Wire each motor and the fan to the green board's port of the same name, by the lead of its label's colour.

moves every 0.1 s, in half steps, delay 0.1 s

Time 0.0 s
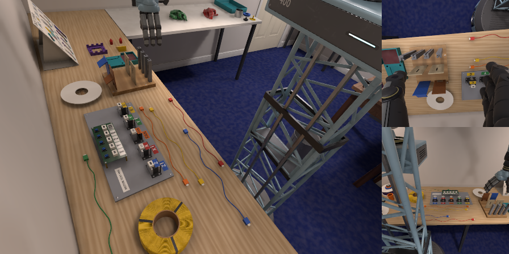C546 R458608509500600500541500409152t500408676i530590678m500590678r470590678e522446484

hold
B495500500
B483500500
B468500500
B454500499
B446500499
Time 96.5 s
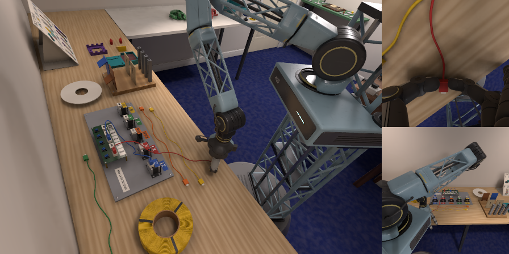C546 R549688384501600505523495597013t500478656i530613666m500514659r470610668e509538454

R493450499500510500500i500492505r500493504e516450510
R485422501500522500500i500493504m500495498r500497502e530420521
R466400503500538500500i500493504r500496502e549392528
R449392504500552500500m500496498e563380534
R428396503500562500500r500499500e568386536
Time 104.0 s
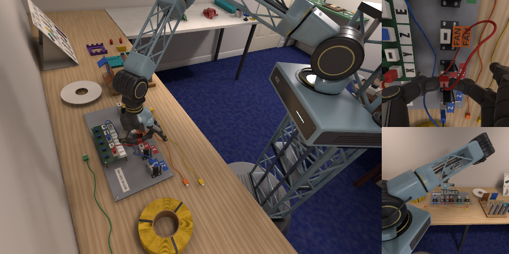C546 R468668389505600501586495550012t500479657i530596676m500515660r470596676e515527462

R503472496501542502500r500499500e509472496
R505482496502556499500e505476491
R504490494503564501500e501478484
R504496494503566501500
R505500496503566501500
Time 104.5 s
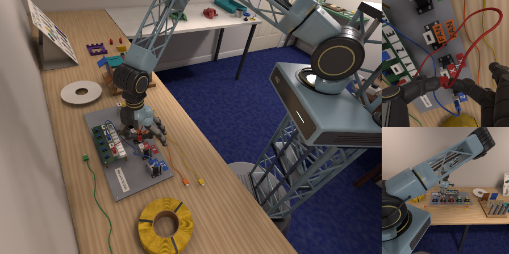C546 R469663387505600501600495508012t500479657i530595676m500515660r470595676e517520460

R503500496502566499500
R504500494502566499500
R502498495504566498500e498482477
R502498495504566498500
R504502494502566499500
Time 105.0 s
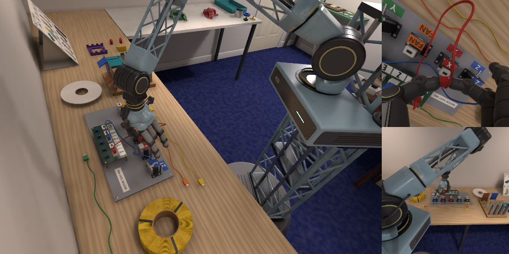C546 R469663386505600500586495450012t500479657i530595676m500515660r470595676e517514454

R503506492502564499500e498486477
R502512495502554499500
R497520495502542499500
R501522497502526499500
R502514499
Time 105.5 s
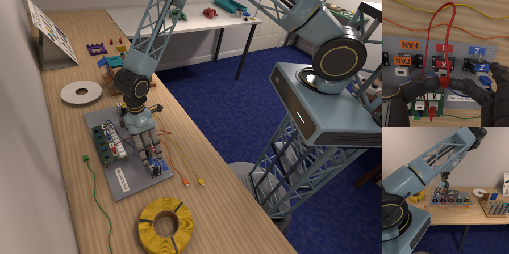C546 R470667385506600499552496415012t500479657i530595676m500515660r470596676e515512447

R502506499
hold
R500500500
R501500502500500500500
hold
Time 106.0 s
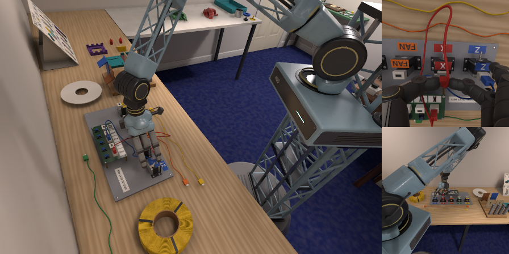C546 R470667385506600499552496414012t500479657i530595676m500515660r470595676e515513447

R500500500
hold
hold
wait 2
R498502501501500497500
R498504501502500495500t500510496i500503498m500484491r500503499
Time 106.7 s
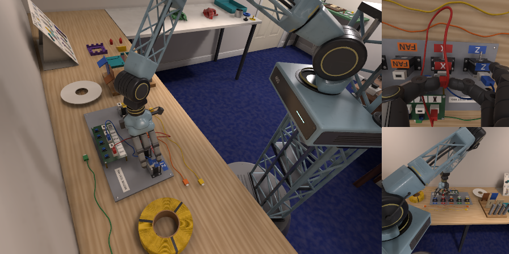C546 R470667385506600499552496414012t500479657i530595676m500515660r470595676e515513447

R498506501502500495500t500515492i500504498m500476485
R500506500t500516491i500502499m500474483r500501500
Ri500499500r500498501
Ri500498501m500474483r500497501
Ri500498501
hold
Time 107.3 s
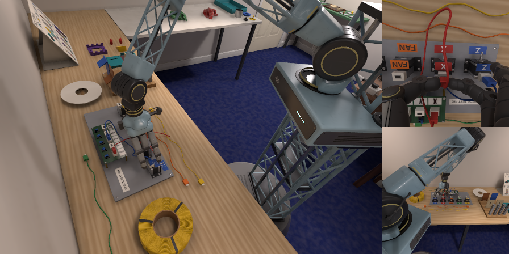C546 R470668385509600500551495414011t500480657i530596675m500514660r470595676e514515447

hold
R501500502
hold
hold
R498502501502500499500
R498504501
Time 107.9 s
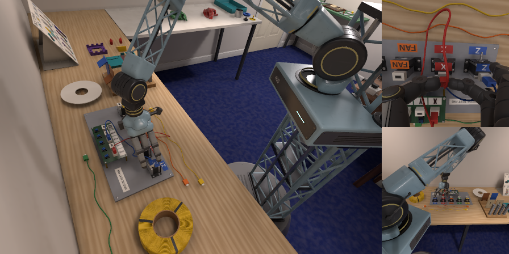C546 R470668385509600500551495414011t500480657i530595676m500514660r470595676e513515446

R499506503
hold
hold
hold
R501500502
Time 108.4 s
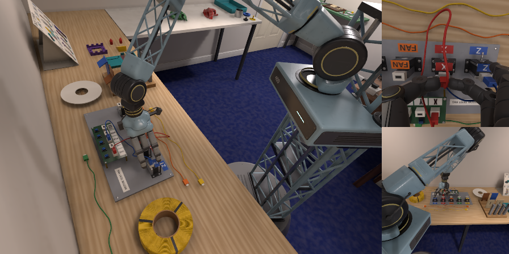C546 R470669385509600501551496414011t500480657i530595676m500514660r470595676e513515446

hold
R500500500
R500502500501500497500
R500504500
R502506499
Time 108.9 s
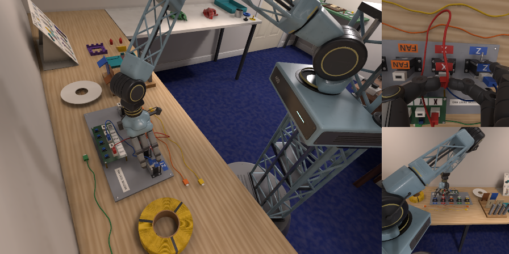C546 R470669385510599501551495414011t500480657i530595676m500514660r470595676e513515446

hold
hold
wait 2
R501506497t500517491i500499500m500472482r500499500
R501508497t500518490m500471481
R501514497
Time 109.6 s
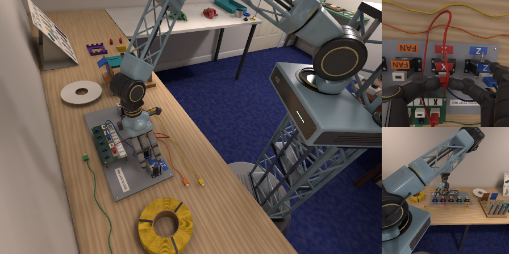C546 R470669385510599501551496414011t500480657i530595676m500514660r470594676e513516446

R501520497
R502524499
R502524499e493522503
R502522499
R502526499
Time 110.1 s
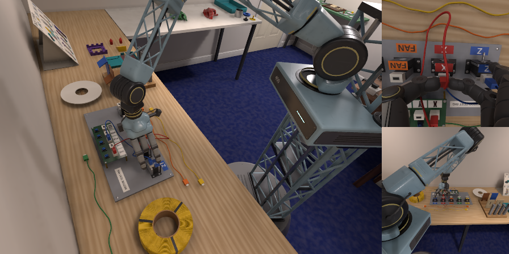C546 R470671385510599501551496414011t500480656i530594676m500514659r470594676e512517446

R501524497
R501520497
R501512497
R502506499
R502506499
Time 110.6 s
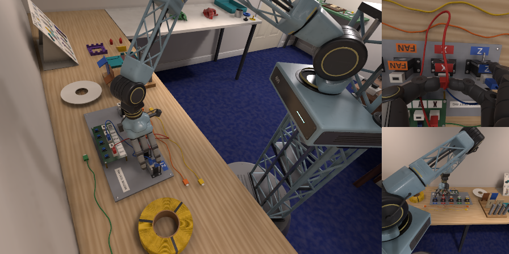C546 R470671385510599501551496414011t500479656i530594676m500514659r470594676e512518446

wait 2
R502504499t500509496m500484492
R500500500t500500499m500499500
Rt500499500m500500501
Rm500501500
Rt500499500
R500500500i500502499m500501500r500502499
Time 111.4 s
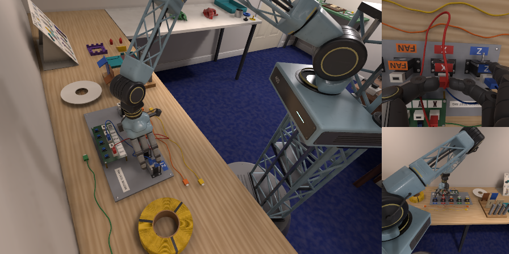C546 R470671385510599501551495414015t500478656i530594676m500516659r470594676e512517446

R500496500t500495501i500506498m500505500r500506498
R500490500t500491502i500515492m500511500r500518491
R500480500t500491501i500517491r500520489
R500468500t500496501i500516490m500506501r500518488
R502456499500500504500t500501500i500514490r500514490
R503446496499500507500i500512491r500510492
